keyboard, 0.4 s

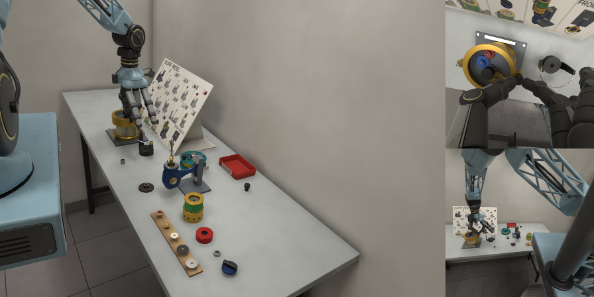R -295 472 1105, 0 100 1, 68 0 -74, 9, tips 0 -19 175, 30 110 168, 0 14 177, -30 110 168. Camera 603, 5 47 88, 99 -11 0

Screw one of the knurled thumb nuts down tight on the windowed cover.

> a1 f4 q13 z2 thumb 0 -3 0 middle 0 5 1
